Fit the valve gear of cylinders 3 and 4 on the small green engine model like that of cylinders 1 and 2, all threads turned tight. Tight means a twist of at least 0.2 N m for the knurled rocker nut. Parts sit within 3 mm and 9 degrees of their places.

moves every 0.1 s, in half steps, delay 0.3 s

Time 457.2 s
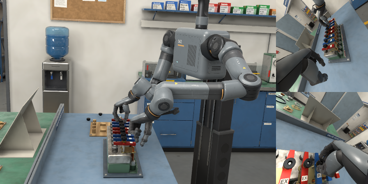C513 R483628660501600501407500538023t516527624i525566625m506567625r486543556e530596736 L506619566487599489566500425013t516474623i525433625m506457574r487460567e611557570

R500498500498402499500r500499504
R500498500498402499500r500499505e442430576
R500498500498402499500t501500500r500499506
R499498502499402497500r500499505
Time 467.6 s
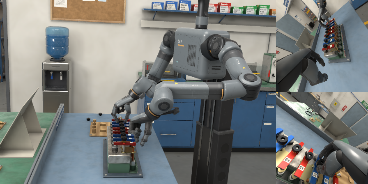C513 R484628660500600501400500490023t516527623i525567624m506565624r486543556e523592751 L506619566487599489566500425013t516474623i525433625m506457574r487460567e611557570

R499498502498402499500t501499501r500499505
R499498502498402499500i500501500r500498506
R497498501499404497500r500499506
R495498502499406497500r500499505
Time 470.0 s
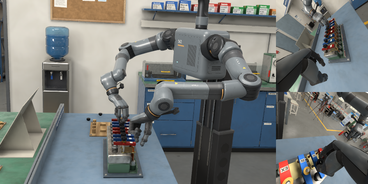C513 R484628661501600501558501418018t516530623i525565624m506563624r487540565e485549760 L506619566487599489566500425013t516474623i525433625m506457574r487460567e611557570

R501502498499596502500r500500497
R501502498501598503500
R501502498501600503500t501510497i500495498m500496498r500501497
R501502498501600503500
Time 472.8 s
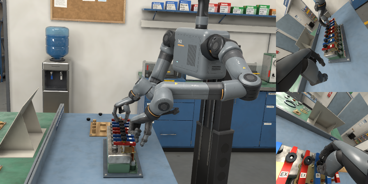C513 R483628660501600501403500524023t515527623i525566625m506566624r487542556e527595741 L506619566487599489566500425013t516474623i525433625m506457574r487460567e611557570

R500500500498414499500t501500500i500501500m500501500r500499503e453444575
R500500500498430499500r500499505
R499500502498464499500t501500500r500499505
Ri500501500m500501500r500499504
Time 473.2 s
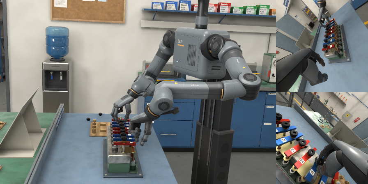C513 R484628661500600501407501463023t515526623i525566625m506566624r487542558e520587759 L506619566487599489566500425013t516474623i525433625m506457574r487460567e611557570

R501498498t501499500r500499503
Rr500500503
Rt500505500i500495500m500495500
Rt500505500
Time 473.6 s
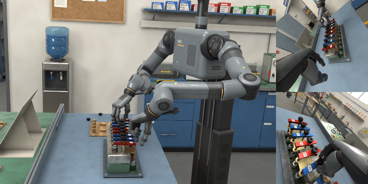C513 R484629661500600501424501435024t516526623i525567625m506567625r487541564e514581767 L506619566488599489566500425013t516474623i525433625m506457574r487460567e611557570

Rm500495500
Rt501500500i500499500
Rt501514496i499493498m500494497r500500499
Rt503528489i499486495m500488494r500500497
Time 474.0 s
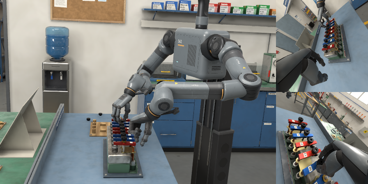C513 R484628660500600500424501435020t517528624i525565625m506564625r487541566e514581766 L506619566487599489566500425013t516474623i525433625m506457574r487460567e611557570

Rt505538482i498481492m500483491
Rr500500497
R500500500500514500500t505537483i498480493m500483492r500500497
R498500499500544500500t505536483i498481493
R498500499502566501500t505534484m500484492r500500497e533546447
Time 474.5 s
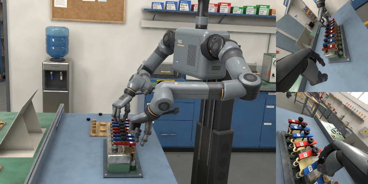C513 R484629660500600500424501436015t517531623i525563624m506562624r487541564e514581766 L506619566487599489566500425013t516474623i525433625m506457574r487460567e611557570

R498500499502574501500t506532486i499484494m500485493
R498500499502574501500t506530488i499485495m500486494r500501497
R498500499500574500500t506525491i499488496m500488495
R498500499500574500500t507527490r500501498e529526420
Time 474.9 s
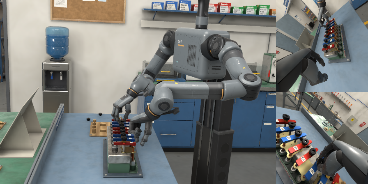C513 R484628660500600501406501466015t515531623i525562624m506562624r487541560e519587760 L506619566487599489566500425013t516474623i525433625m506457574r487460567e611557570

R498500499502572501500t508526491r500501498
R498500499502560501500t508525491i499489496m500488495
R500500500500532500500
hold
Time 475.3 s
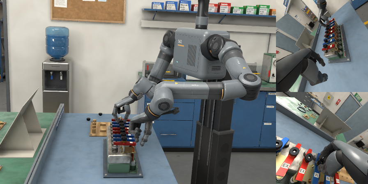C513 R484628660501600500402501521016t513530623i525562624m506563624r487542558e526595744 L506619566487599489566500425013t516474623i525433625m506457574r487460567e611557570

hold
Rt511525491
hold
Rt509521493i499491497m500490496
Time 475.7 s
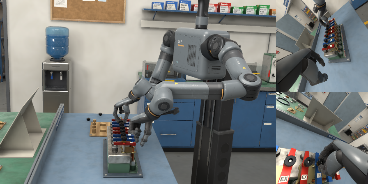C513 R484628660501600500408501540016t512530623i525562624m506563624r486542556e530596736 L506619566487599489566500425013t516474623i525433625m506457574r487460567e611557570

Rt503508498i500497499m500496498
R499500502500500500500t499500500i500501500m500501500
R499500502500498500500t500499500i500501500m500501500
R499500502500492500500t501499500i500502500m500502500
R502500501500462500500t501498500i500502500m500502500
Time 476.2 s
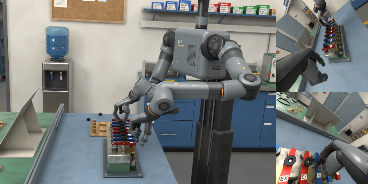C513 R484628660501600500408500540016t512530623i525562624m506564625r486542556e529596736 L506619566487599489566500425013t516474623i525433625m506457574r487460567e611557570

R502498501500430500500t501497500i500504500m500503500e467480575
R502498505501414498500i500503500m500502500
R500498504499412497500t502498500r500499504
R501500503498412499500t503500500r500498506e456452588
